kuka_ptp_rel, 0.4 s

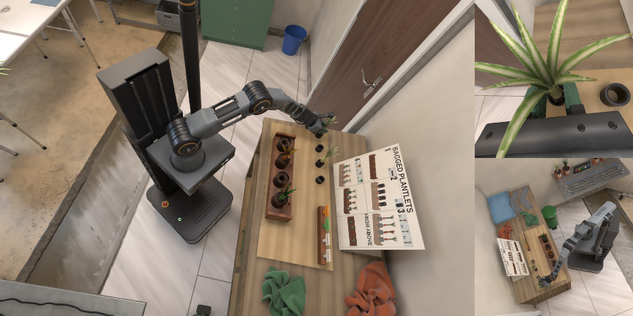R joints -65 60 70 77 -22 119, 422 618 76, 65 54 -53, 63 -78 0, 26. Torso joints 518. Base. Camera 468 -260 965, -25 41 -88, 74 67 11

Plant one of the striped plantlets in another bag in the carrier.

PTP_REL {A1 0.01, A2 0.27, A3 -0.40, A4 0.29, A5 0.03, A6 -0.32}
GRIP(7.4)
